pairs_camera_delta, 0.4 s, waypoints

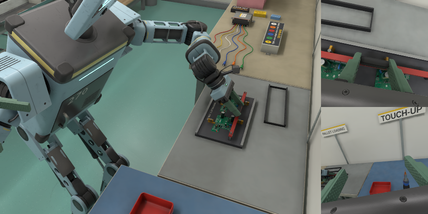R -301 37 625, 99 13 -5, -12 62 -78, 110. L 292 5 1163, 66 72 23, -38 58 -72, 50. Camera 1624, 1 -79 -62

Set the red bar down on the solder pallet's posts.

R: position x=+0 y=+0 z=+0 | L: position x=+0 y=-2 z=-1 grip=+21
